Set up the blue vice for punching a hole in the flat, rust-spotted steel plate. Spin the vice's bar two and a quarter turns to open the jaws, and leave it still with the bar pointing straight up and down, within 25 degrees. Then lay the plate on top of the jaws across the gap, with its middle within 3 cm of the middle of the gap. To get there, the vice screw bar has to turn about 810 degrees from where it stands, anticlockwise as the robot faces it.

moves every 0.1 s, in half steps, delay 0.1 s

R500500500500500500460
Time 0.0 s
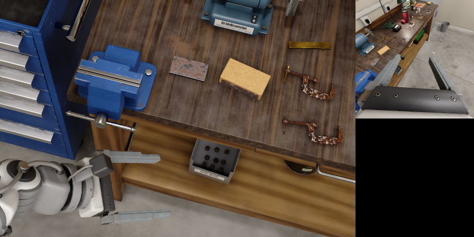C563 R507726335580556522519511402080e429646253

R504506512498498504460
R507516531498494510460
R514526551497488518460
R514534564498480525460
R514540571499474528470
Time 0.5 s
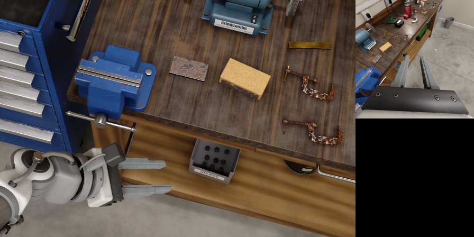C563 R508729341574562525523511403022e432645257

R508544568502470527500
R505548567505466524500
R499552565509464521500
R497562566512462518500
R495572569512462512500
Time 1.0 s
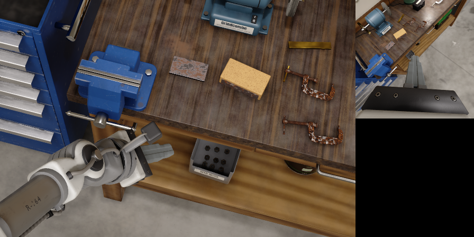C563 R510741357552574543544520413000e440645268

R495572565511464509500
R489564554509472504500
R489552541508478501500
R487546536507482499500
R487556536507480499500
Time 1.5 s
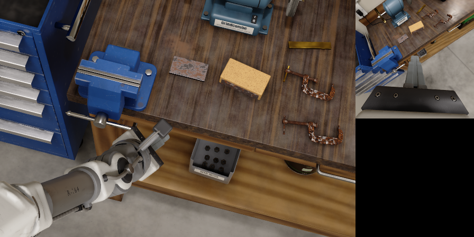C563 R508756371535572560563529428000e447648285

R475576544508474497500
R459596548508468492500
R446602542509466489500
R439600531509466484500e485570619
R434594523507466479500e469578617
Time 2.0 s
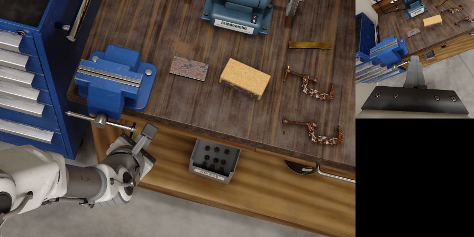C563 R500775380524567571579529446000e450657308

R430588517504468476500
R434578507503470473500
R439570501503474473500
R448558500500478474500
R458548502498484478500
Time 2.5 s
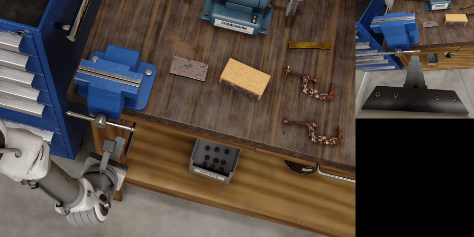C563 R485795383519560578594512468000e441676331

R474540506499488482500
R485532509499492487500
hold
R498506504
hold
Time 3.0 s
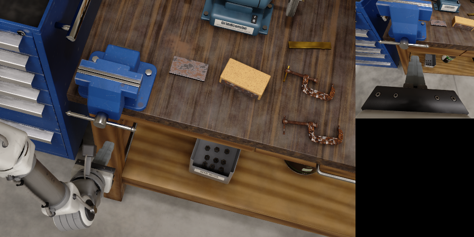C563 R480802385520559578597500476000e434686339

hold
R506510511
R512522524
R520538541
R522546550
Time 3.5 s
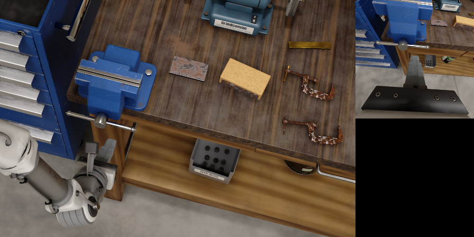C563 R481805388520559578597500476000e434688341

R521548554
R515538547
R516512528
R521480511
R522452500
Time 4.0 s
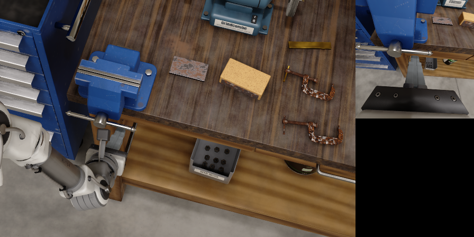C563 R486812398520559578597500476000e437698346

R512438498e511440468
R496426500
R478412506
R452416512
R429432520
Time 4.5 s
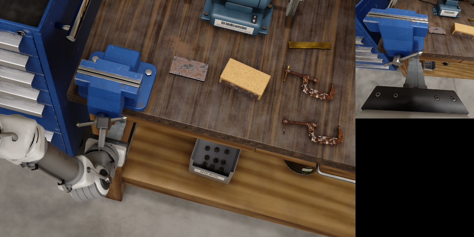C563 R485798398520560578597500476000e437685338

R408464525
R398496527
R403534525
R411562522
R439588512
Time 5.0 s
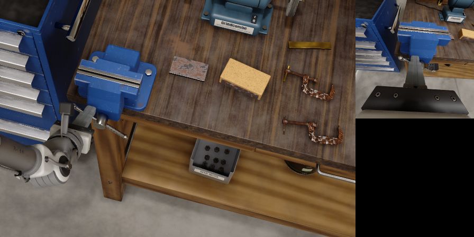C563 R467795403522559578597499474000e422680333

R474600500e489586552
R511602489e521588554
R541598480
R570574473
R591540468
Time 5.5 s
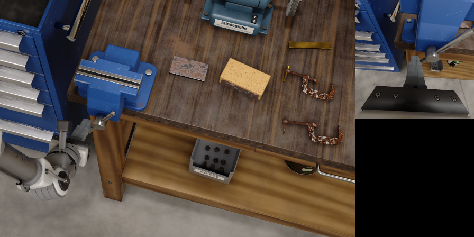C563 R467815402520557579597500476000e419698344

R598498471
R598468471
R583436476e557438476
R556412486e535418463
R516400498e504408450
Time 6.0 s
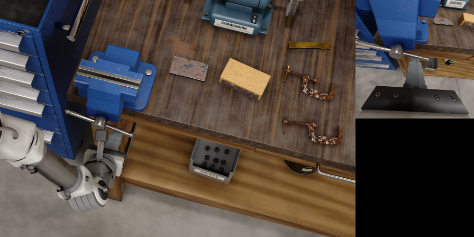C563 R485810396518559578597501477000e434698346

R485400505
R453412515
R425434523
R405472526
R399504525
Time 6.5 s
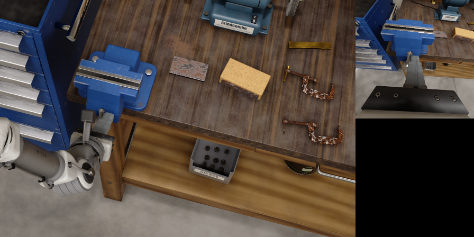C563 R477792398520560578597500475000e429679334

R406540524
R415568521
R449592509
R482604497e493590553
R521600487
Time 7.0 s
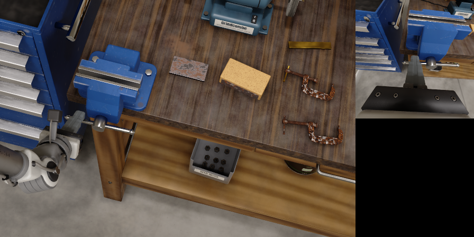C563 R462804403521558579597499474000e414688337

R550592478
R575564470
R593530469
R597490471
R597460471e570464494
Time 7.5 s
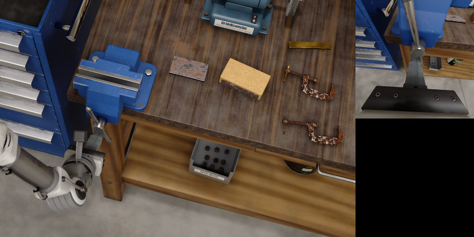C563 R475817398518558579597500477000e423704347

R578430478e553434476
R550408488
R514406497
R491412505
R476428510
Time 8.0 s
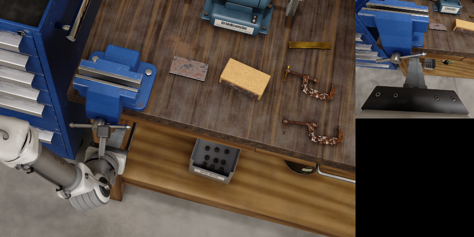C563 R486801394519560578597500476000e432690342

R467448512
R465468511
R468480509
R476488505
R484492502
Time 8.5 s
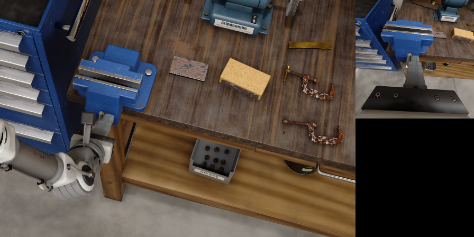C563 R479791396520559578597500475000e426680334

R494492493
R501488483
R507478468
R509468463
R510464465
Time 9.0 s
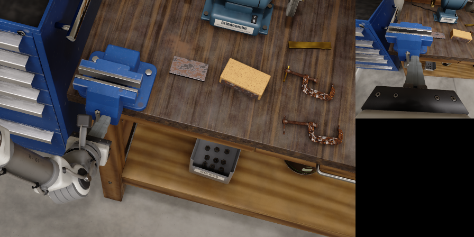C563 R478788393520559578597500475000e425677331

R509464473
R508478486
hold
hold
R500500500
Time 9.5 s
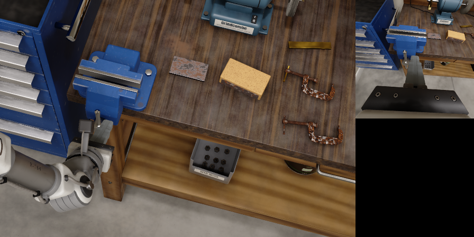C563 R480782388520559578597500476000e427670326

hold
R504488500500500500540
R511470500501498498540
R529454508499498497540
R554450520500498496540
R579460539500498496540
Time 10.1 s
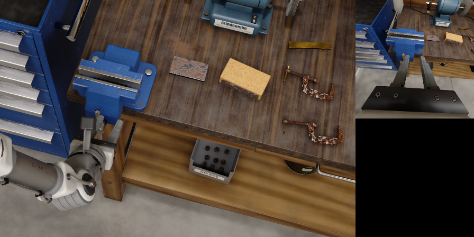C563 R482778388520559579597499476036e429667322

R596478551500498496529
R598496560498498495500
R599508565499498493500
R595516569500498494500
R593524573500498494500
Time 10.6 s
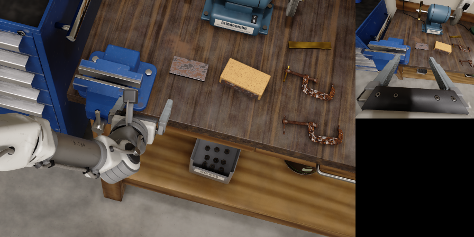C563 R503773400521559578597495478080e441670326

R585530576500498494500
R579536580500498494500
R571540586500498494500
R559544592500498494500
R543548596500498494500
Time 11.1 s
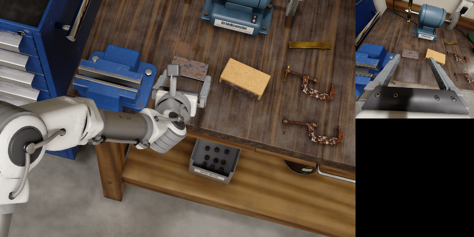C563 R523780419522558579597490480080e454687338

R523554596500498494500
R503554588
R488552571500498496500
R484548554502498496500
R488544540502498496500
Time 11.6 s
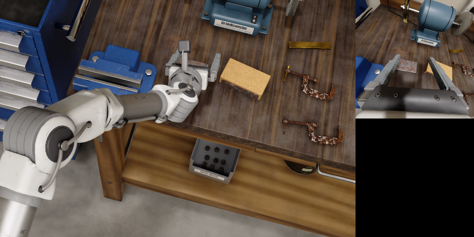C563 R529792439523557579597486482080e460706346

R493534527
hold
R498506504
hold
hold
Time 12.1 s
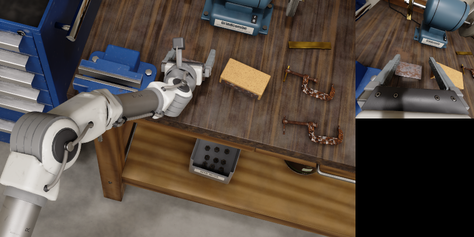C563 R527799445523557579597485482080e460714348

R502502510
R505508519
R507520529
R509532530
R507540525
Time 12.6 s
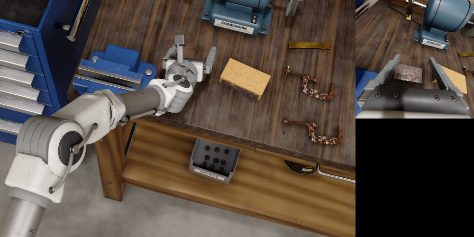C563 R528801449523557579597485483080e462717348

R506542518
R502540510
R501532503
R496520490
R491508479
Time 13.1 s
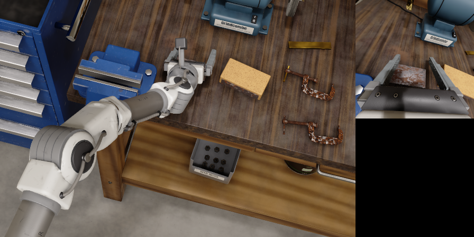C563 R529810452523557579597485482080e466728349

R489500465
R485500457
R486502449e476462501
R491502449498500499500e483466499
R498502447
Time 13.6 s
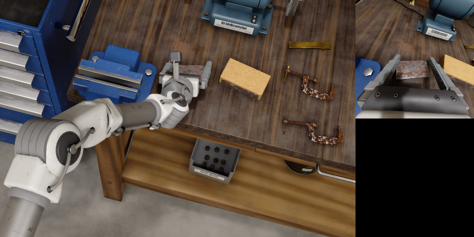C563 R526811443523556579597485482080e461722350

R500502448
R507502447
R512502449
R520502452
R522500457
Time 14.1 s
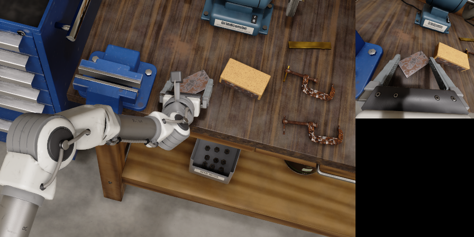C563 R527811431523556579597485482080e459716349

R516492476500506504500
R506482496502510510500
R502480512504516517500
R505484515503518519500
R507492520504518517500
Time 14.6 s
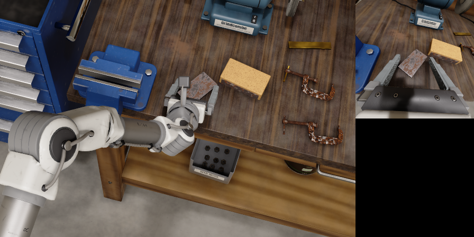C563 R530808427525557578596492475080e460713348

R505494524504514512500
R504498517503508508500
hold
hold
R500500500
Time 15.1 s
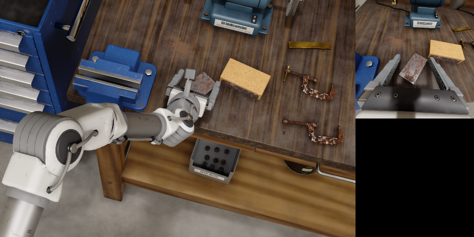C563 R531807431527557578594500467080e462712347

hold
R504504500
R509514499
R512522498
R507528499
R504526500
R503522499
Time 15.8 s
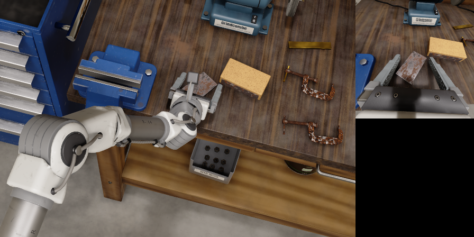C563 R533811431527557578594500467080e464715347

R502514501
hold
hold
R499504502497500501460
R499504502497500501460
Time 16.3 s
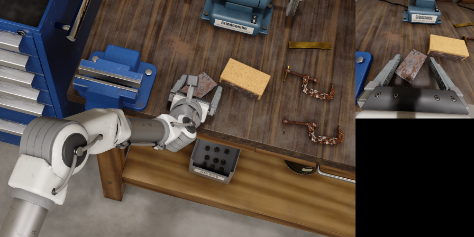C563 R533813431527557578594500467080e464718348

R500504500500500500460
R497504501500500500460
R500504500500500500490
R500504500500500500490
R500504500500500500490
R498496499
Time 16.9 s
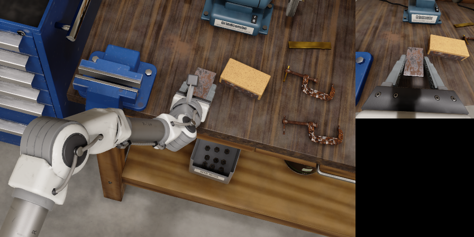C563 R533813431527557578594500467049e464718348

R498486499
R497468497
R499452493500500500500
R496450488
R496458488
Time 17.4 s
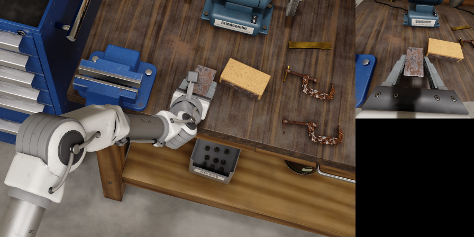C563 R533807430527557577594500467049e463713347

R497476492
hold
R500498500
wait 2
R493478497
R485456494500498500500
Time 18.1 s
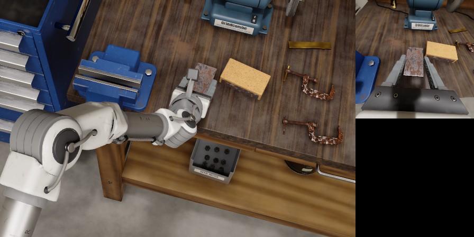C563 R532803428527557577594500467049e462708346

R470428488
R460416481500496500500e471416471
R443406476e461404462
R435406473500496500500
R420412473500496500500
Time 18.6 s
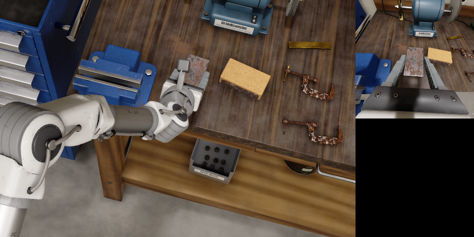C563 R525787425526557578595500469049e456693341

R411424474500496500500
R399442478500496500500
R388458482500494500500
R382480486
R386498488500496500500
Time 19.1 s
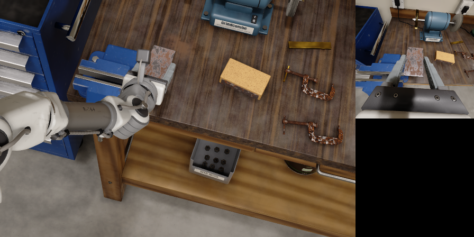C563 R503771419523557579596500472049e441675330

R396518489500496500500
R415532491500496500500
R441544495
R464548498500498500500
R486540498
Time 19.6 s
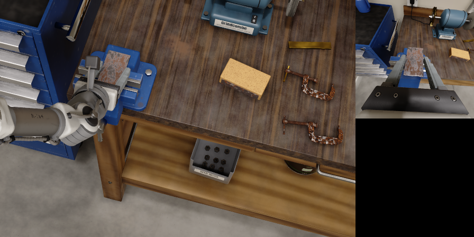C563 R480775417520557579597500475049e426674329

R496528498
R500516500
R500510500
R500506500
hold
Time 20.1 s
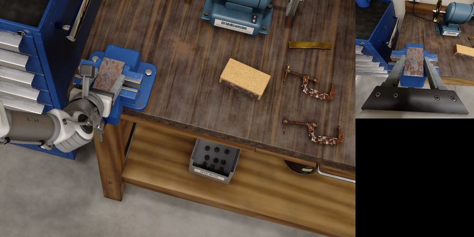C563 R479782417520557580597500476049e424679333

hold
R500500500500500500500
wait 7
R500500500500500500521
hold
hold
hold
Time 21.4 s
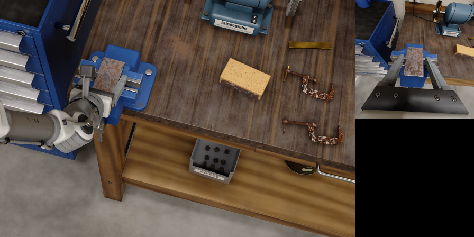C563 R479782417520557580597500475066e423679333

R500496500
R499486497
R498468490
R495440476
R492418462
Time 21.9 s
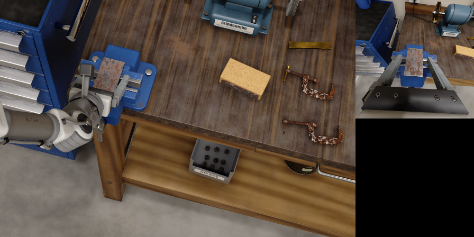C563 R478779417520557580597500476070e424677331

R488410450
R486418444
R487432447
R490448457
R493472475
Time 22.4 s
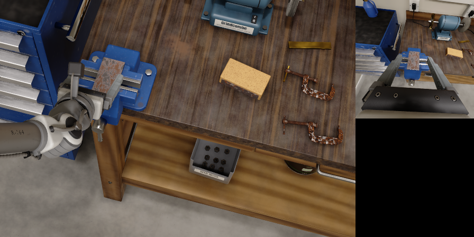C563 R476760406520557580597500475070e425660313

R498490490
hold
hold
hold
hold
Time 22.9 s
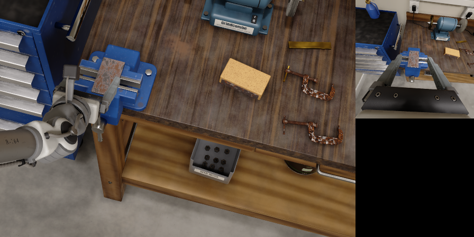C563 R475756402520557580597500475070e425657307

hold
hold
hold
hold
hold
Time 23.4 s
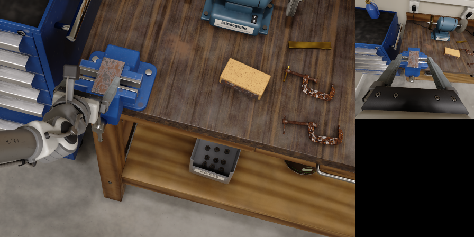C563 R475756402520557580597500475070e425657307

hold
hold
hold
hold
hold
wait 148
done
